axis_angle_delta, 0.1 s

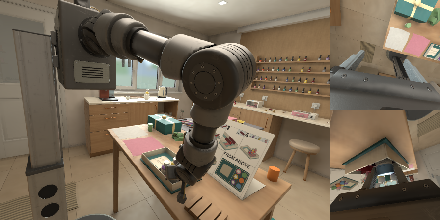R 313 -373 58, 33 68 -66, -90 43 0, 44. L 428 428 528, 0 0 -100, 0 -100 0, 110. Base. Camera -82 -771 466, 61 76 -22, 79 -61 8

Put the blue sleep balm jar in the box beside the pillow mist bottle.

right position: 0.0 0.0 -0.1; gripper: 5.9
left position: 0.0 0.0 0.0
base: 0.0 0.0 0.0
